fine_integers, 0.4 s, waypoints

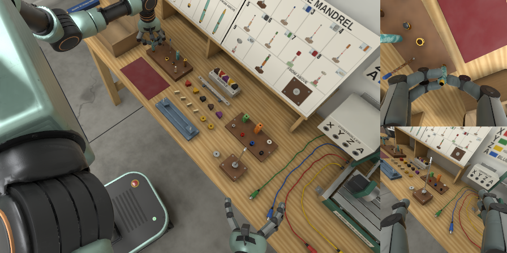R 409 -351 194, 75 55 -36, 66 -65 39, 126, tips 0 -75 146, 12 74 147, -12 74 147. L 505 427 71, 5 2 -100, -92 38 -4, 5, tips 0 12 130, 12 -10 131, -12 -10 131. Base. Camera 170 -336 927, 27 35 -90, 84 -54 4
40866,-35055,19427,-21626,-12607,-17021,12610,0,-7488,14559,1152,7363,14674,-1151,7363,14674,50488,42684,7063,-17203,25642,-107,532,0,1232,12961,1152,-1019,13059,-1152,-1001,13086,0,0,0

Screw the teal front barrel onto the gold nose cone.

40867,-35063,19415,-21621,-12611,-17034,12610,0,-7487,14560,1152,7360,14675,-1151,7360,14675,50511,42648,7170,-17184,25642,-109,104,0,1070,12846,1151,-808,12890,-1152,-789,12955,-18,20,0
